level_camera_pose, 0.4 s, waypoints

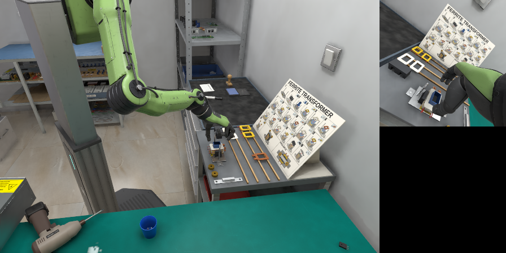R 117 580 813, 4 100 -1, 99 -4 12, 65, tips 15 7 124, 24 86 125, 6 87 125, -10 40 65. Base. Camera 1519, 0 54 84, 100 1 0
R529645453504600499599496512065t500500500i500500500m500500500r500500500 B500500500

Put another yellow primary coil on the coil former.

R544644465507600495599494509065t500501500i500499500
